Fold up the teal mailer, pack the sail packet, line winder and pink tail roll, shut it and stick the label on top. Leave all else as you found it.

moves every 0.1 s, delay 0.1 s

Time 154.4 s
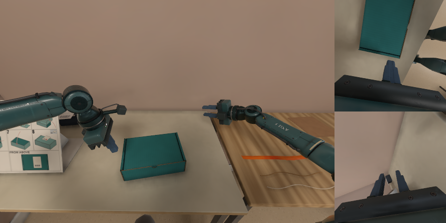C535 R548600394428534560526594478031e611574290 L454597329520598503516500401000e384541279

B509522524
B510525528
B512529532
B513532535
B514534538
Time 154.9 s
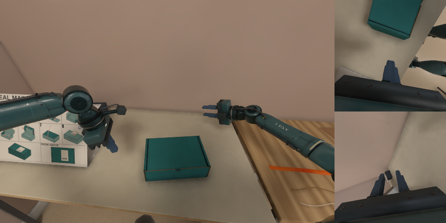C535 R548600394428534560526594478031e614574288 L454598329520598503516500401000e387541280

B514536540
B515538542
B515539543
B515539544
B515539543
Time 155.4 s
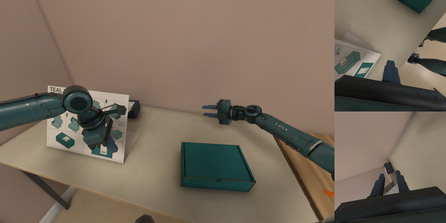C535 R548600394428534560526594478031e611574290 L454598329520598503516500401000e384541279

B515539542
B515538541
B514535539
B514533537
B512530534
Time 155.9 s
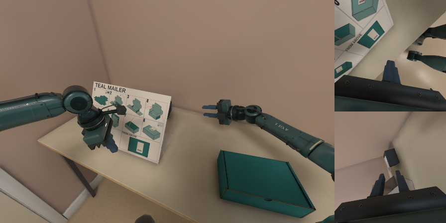C535 R548600394428534560526594478031e614574288 L454598329520598503516500401000e387541280

B511527530
B509523526
B508520522
B507516518
B505511512
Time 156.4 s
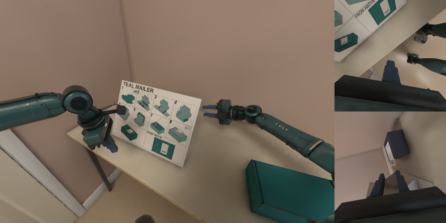C535 R548600394428534560526594478031e613574289 L454598329520598503516500401000e386541279

B503506507
hold
hold
hold
hold
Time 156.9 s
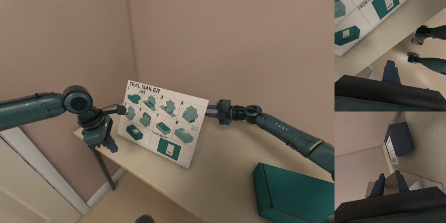C535 R548600394428534560526594478031e611574290 L454598329520598503516500401000e384541279

hold
R488511512500502500500
R479521521500503500500
R482517517
R494506506
R500500500
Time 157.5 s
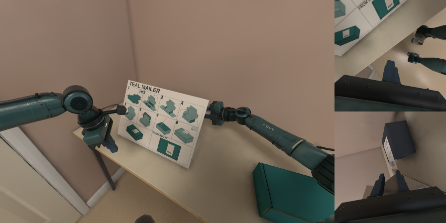C535 R543605400429534562525594477031e604578295 L454598329520598503516500401000e385541279

hold
hold
hold
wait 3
R493512506
R485521512
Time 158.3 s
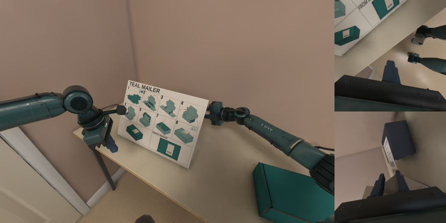C535 R542606400430534562526594477031e604578295 L454598329520598503516500401000e385541279

R481520514
R485509513
R488504511
R489503510
R493502506
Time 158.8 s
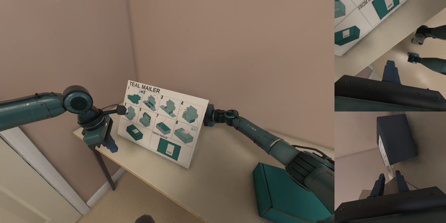C535 R535613407429534562526594477031e593582301 L454598329520598503516500401000e384541279

hold
hold
R500500500500500500470
hold
hold
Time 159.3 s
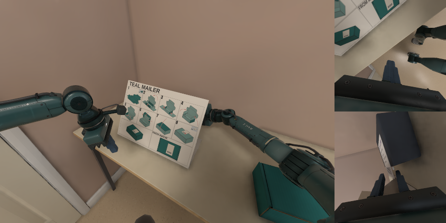C535 R533613408430534562526594477027e591582303 L454598329520598503516500401000e384541279

hold
hold
hold
hold
hold
R500496499
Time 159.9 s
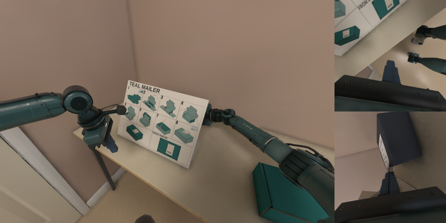C535 R533613408429534562526594478000e591582303 L454598329520598503516500401000e385541279

R501491499
R501487499
R502485498
R504472497
R509460492
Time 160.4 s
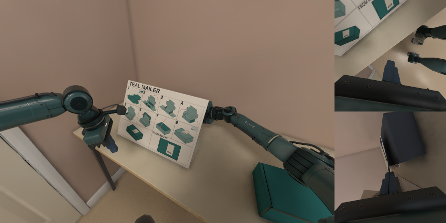C535 R533609408429534562526594477000e593580302 L454598329520598503516500401000e384541279

R518466480
R528481469
R533493462
R531496464
R520499476
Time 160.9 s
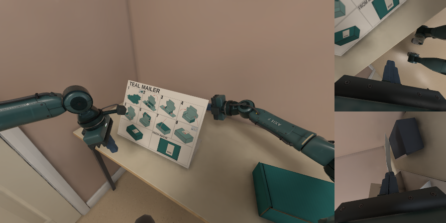C535 R544595396430534563526594477000e611571292 L454598329520598503516500401000e384541279

hold
hold
hold
hold
B498497496
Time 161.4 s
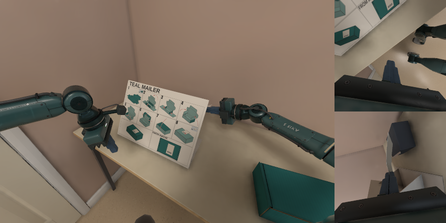C535 R549595390430534562525594477000e616570287 L454598329520598503516500401000e384541279

B496492488
B493486479
B491481471
B488476465
B486472458
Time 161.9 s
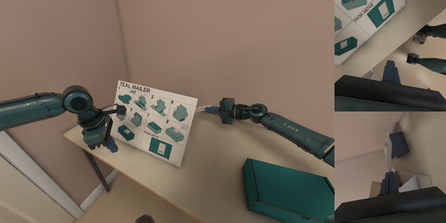C535 R549595390430534562526594477000e616570286 L454598329520598503516500401000e385541279

B484469453
B482467449
B481465447
B481464445
B481465445
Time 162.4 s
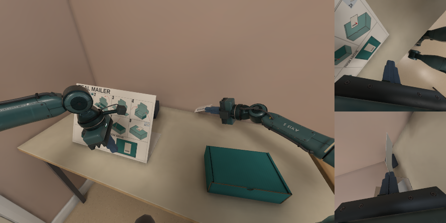C535 R549595390429534562526594477000e616570287 L454598329520598503516500401000e385541279

B481465446
B482467449
B484469453
B486473458
B488477464
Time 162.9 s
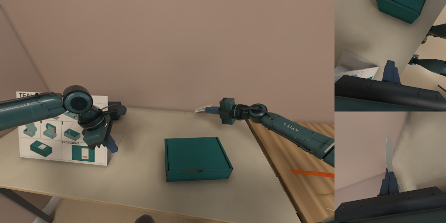C535 R549595390429534562525594477000e616570287 L454598329520598503516500401000e384541279

B490481471
B493486479
B496492488
hold
hold
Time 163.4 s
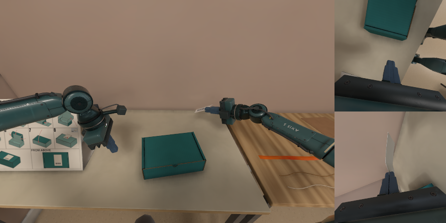C535 R549595390429534562525594477000e615570287 L454598329520598503516500401000e384541279

hold
hold
hold
hold
R487500483500495500500 L517499512504499505500
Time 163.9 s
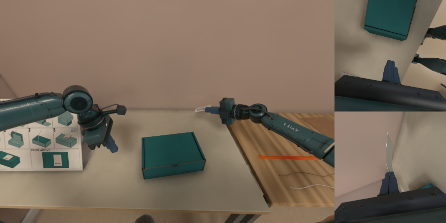C535 R549595390429534562525594477000e616570287 L454598329520598503516500401000e384541279

R473499465500489500500 L534499525509499509500
R468500457500487500500 L543498530511499511500
R468499457500487500500 L542498530511499511500
R468499458500487500500 L541497529512499511500e550488530
R467499457500487500500 L539497528511499511500e551487525
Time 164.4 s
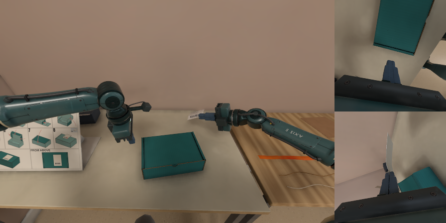C535 R537594374420534550529594482000e619570282 L470597340506598517517516403000e401538293

R468499457500487500500 L525497518507499507500
R468499457500487500500
R468499457500486500500 L500499501
R468499458500487500500 L500500500
R469500458500487500500
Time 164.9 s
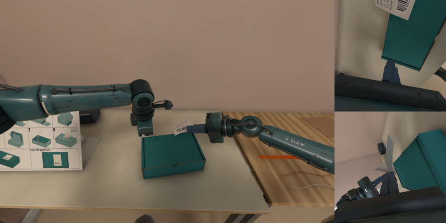C535 R520594351411534529533594489000e620570281 L481596348495596527516527405000e415534300

R471499460500488500500e496501505
R482499475500492500500
R494499491
hold
hold
